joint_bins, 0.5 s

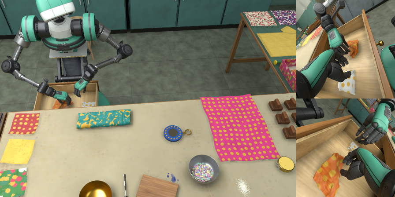R joints 45 37 -60 101 78 -67 -53, 398 -28 744, 0 0 -100, -17 99 0, 21, tips 15 29 124, 21 65 126, 4 65 125, -12 65 122, -28 68 109. L joints 17 50 -31 129 59 -66 -18, 364 100 800, -1 -1 -100, -41 91 0, 24, tips 15 -27 124, 21 -66 125, 4 -67 125, -12 -67 122, -28 -69 109. Torso joints 226. Base. Camera 1759 421 2270, -66 8 -75, 10 99 1

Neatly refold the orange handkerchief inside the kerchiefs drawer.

125 125 126 120 126 132 122 54 128 128 128 128 128 128 128 128 128 128 128 128 128 128 128 128 128 128 128 128 128 128 64 128 128 128 128 128 128 128 128 128 128 128 128 128 128 128 128 128 128 128
